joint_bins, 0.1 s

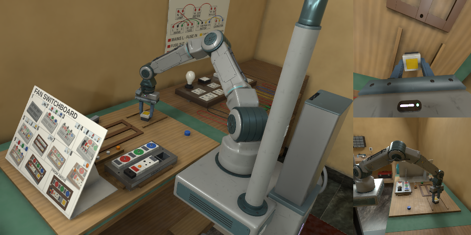R joints 38 61 44 85 -48 54 -92, 637 -109 869, 0 1 -100, 92 39 0, 44. Torso joints 564. Base. Camera -274 821 1578, 53 -69 -48, -75 -65 10

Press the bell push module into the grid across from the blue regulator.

129 124 130 129 131 131 127 79 128 128 128 128
